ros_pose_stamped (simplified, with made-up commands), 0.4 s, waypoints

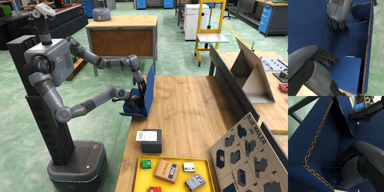R 624 -73 43, 46 -23 -85, 44 90 -1, 0, tips 15 40 122, 24 54 124, 6 52 124, -13 51 120. L 591 135 102, -6 24 -97, -61 76 22, 88, tips 17 6 124, 28 -99 125, 6 -99 125, -17 -99 121. Base. Camera 763 -1159 843, -8 84 -53, 100 8 -4
right_pose: {position: {x: 0.6239, y: -0.0735, z: 0.0430}, orientation: {x: 0.217, y: 0.938, z: -0.064, w: 0.262}}
right_gripper: {position: 0.0000}
right_thumb: {thumb_x: 0.0153, thumb_y: 0.0400, thumb_z: 0.1225}
right_index: {index_x: 0.0241, index_y: 0.0538, index_z: 0.1237}
right_middle: {middle_x: 0.0056, middle_y: 0.0520, middle_z: 0.1238}
right_ring: {ring_x: -0.0129, ring_y: 0.0509, ring_z: 0.1198}
left_pose: {position: {x: 0.5914, y: 0.1347, z: 0.1018}, orientation: {x: -0.321, y: 0.939, z: 0.122, w: 0.012}}
left_gripper: {position: 0.0882}
left_thumb: {thumb_x: 0.0169, thumb_y: 0.0056, thumb_z: 0.1238}
left_index: {index_x: 0.0284, index_y: -0.0991, index_z: 0.1250}
left_middle: {middle_x: 0.0056, middle_y: -0.0992, middle_z: 0.1249}
left_ring: {ring_x: -0.0173, ring_y: -0.0989, ring_z: 0.1211}
base: {forward: 0.0000, left: 0.0000, turn_left: 0.000}

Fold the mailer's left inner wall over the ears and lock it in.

right_pose: {position: {x: 0.6237, y: -0.0745, z: 0.0237}, orientation: {x: 0.211, y: 0.943, z: -0.069, w: 0.247}}
right_thumb: {thumb_x: 0.0218, thumb_y: 0.0719, thumb_z: 0.1057}
right_index: {index_x: 0.0231, index_y: 0.0359, index_z: 0.1148}
right_middle: {middle_x: 0.0056, middle_y: 0.0417, middle_z: 0.1188}
right_ring: {ring_x: -0.0129, ring_y: 0.0483, ring_z: 0.1187}
left_pose: {position: {x: 0.5935, y: 0.1399, z: 0.0898}, orientation: {x: -0.260, y: 0.957, z: 0.129, w: 0.004}}
left_gripper: {position: 0.0888}
left_thumb: {thumb_x: 0.0171, thumb_y: 0.0059, thumb_z: 0.1234}
left_index: {index_x: 0.0283, index_y: -0.0987, index_z: 0.1246}
left_middle: {middle_x: 0.0056, middle_y: -0.1008, middle_z: 0.1251}
left_ring: {ring_x: -0.0168, ring_y: -0.0986, ring_z: 0.1209}
